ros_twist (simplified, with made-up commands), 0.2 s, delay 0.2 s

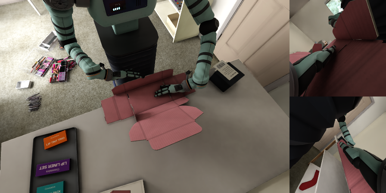R 253 -85 809, 12 37 -92, 26 88 39, 24, tips 46 87 63, 22 119 84, -5 129 85. L 396 103 763, -12 -32 -94, 6 94 -33, 25, tips 46 -87 62, 23 -120 82, 4 -130 84. Base. Camera 656 -141 1473, -38 15 -91, 36 93 0

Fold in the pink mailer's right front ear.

right_twist: {linear: {x: -0.006, y: -0.203, z: 0.043}, angular: {x: -0.30, y: 0.07, z: 0.30}}
right_gripper: {position: 0.024}
right_thumb: {thumb_x: 0.000, thumb_y: 0.000, thumb_z: 0.000}
right_index: {index_x: 0.000, index_y: 0.000, index_z: 0.000}
right_middle: {middle_x: 0.011, middle_y: 0.001, middle_z: 0.001}
left_twist: {linear: {x: 0.000, y: 0.000, z: 0.000}, angular: {x: 0.00, y: 0.00, z: 0.00}}
left_gripper: {position: 0.010}
left_thumb: {thumb_x: 0.000, thumb_y: 0.000, thumb_z: 0.000}
left_index: {index_x: 0.000, index_y: 0.000, index_z: 0.000}
left_middle: {middle_x: 0.000, middle_y: 0.000, middle_z: 0.000}
cmd_vel: {linear: {x: 0.000, y: 0.000}, angular: {z: 0.00}}
